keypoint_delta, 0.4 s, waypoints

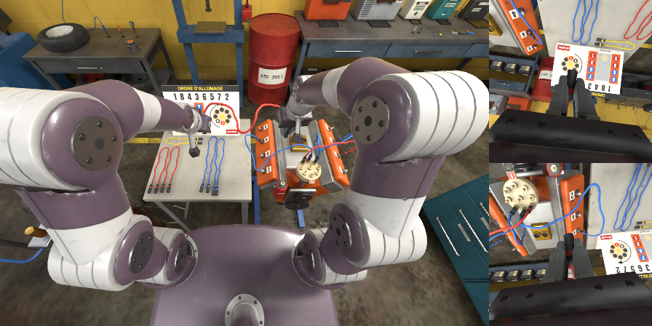R 150 490 454, -3 95 30, -100 0 -9, 15. L -147 483 462, 6 80 60, -100 0 9, 14. Base. Head 0 57. Camera 1749, 0 84 54, 100 0 0

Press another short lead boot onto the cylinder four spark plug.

R494506506486501499515501500 L498503504514500498486500501 B501501500
